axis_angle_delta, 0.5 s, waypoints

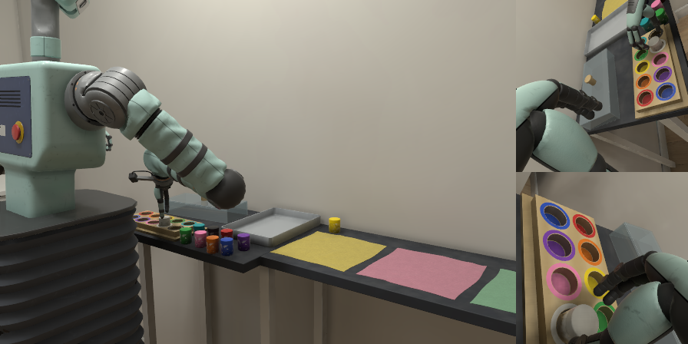R 327 -2 65, 0 0 -100, 68 73 0, 45, tips 13 10 105, 18 68 106, 4 68 105. L 301 313 233, 0 0 -100, -58 82 0, 81, tips 13 10 103, 18 -89 104, 3 -90 105. Base. Camera -512 -1113 429, 74 65 -18, 66 -75 -2

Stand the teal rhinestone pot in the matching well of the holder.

right position: 1.1 -4.8 3.3; rotation: -0.23 0.34 0.91 1.7; gripper: 4.6; thumb: 0.0 -0.1 0.0; index: 0.0 0.0 0.0; middle: 0.0 0.0 0.0
left rotation: 1.00 -0.06 0.04 0.1
